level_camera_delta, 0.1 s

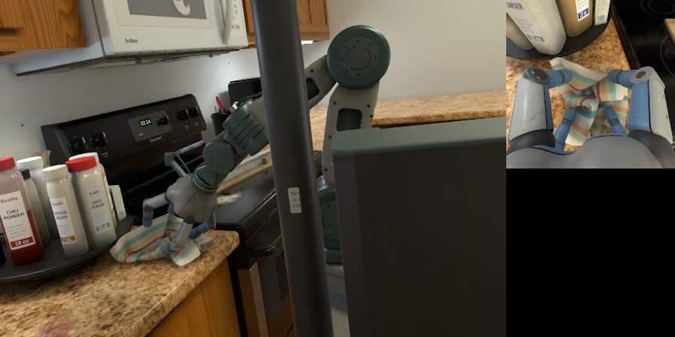R -232 326 866, -62 68 40, 79 52 33, 87, tips 0 -54 157, 53 0 157, 0 52 157, -53 0 157. Base. Camera 1297, -3 24 97, 99 14 0

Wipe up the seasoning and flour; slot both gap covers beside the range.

R499508501500500500491t500505500i495500500m500495500r505500500 B500500500
